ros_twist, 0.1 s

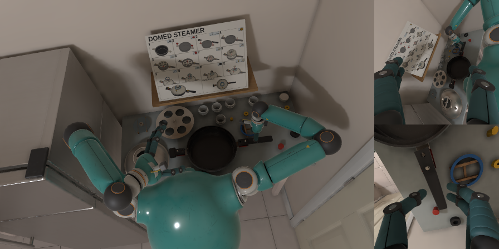R 352 -361 966, 1 0 -100, 97 -22 1, 39, tips 0 -29 145, 12 28 146, -12 27 146. L 103 10 1434, 70 -55 -45, -67 -29 -68, 126, tips 0 75 145, 12 -74 147, -12 -74 147. Base. Camera -279 -93 2178, 53 5 -85, -11 -99 -12

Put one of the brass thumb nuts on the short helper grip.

right_twist: {linear: {x: 0.015, y: 0.001, z: -0.007}, angular: {x: 0.00, y: 0.00, z: 0.00}}
right_gripper: {position: 0.039}
right_thumb: {thumb_x: 0.000, thumb_y: 0.000, thumb_z: 0.000}
right_index: {index_x: 0.000, index_y: 0.000, index_z: 0.000}
right_middle: {middle_x: 0.000, middle_y: 0.000, middle_z: 0.000}
left_twist: {linear: {x: 0.000, y: 0.000, z: 0.000}, angular: {x: 0.00, y: 0.00, z: 0.00}}
left_gripper: {position: 0.126}
left_thumb: {thumb_x: 0.000, thumb_y: 0.000, thumb_z: 0.000}
left_index: {index_x: 0.000, index_y: 0.000, index_z: 0.000}
left_middle: {middle_x: 0.000, middle_y: 0.000, middle_z: 0.000}
cmd_vel: {linear: {x: 0.000, y: 0.000}, angular: {z: 0.00}}
